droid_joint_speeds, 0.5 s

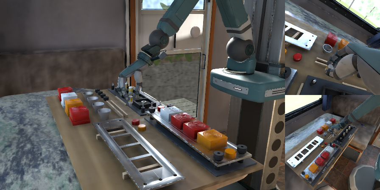R joints 0 20 121 0 19, 591 24 390, 6 20 -98, 96 -26 1, 9, tips 15 35 124, 24 58 125, 6 59 125. Torso joints 488. Base. Camera 941 862 681, -41 -86 -30, -90 43 0

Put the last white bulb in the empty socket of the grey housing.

[0.15, -0.28, 0.43, -0.16, 0.00, 1.00, 0.000, 0.000, 0.000, 0.000, 0.000, 0.000, 0.000, 0.000, 0.000, 0.000, 0.000, 0.000, 0.000]
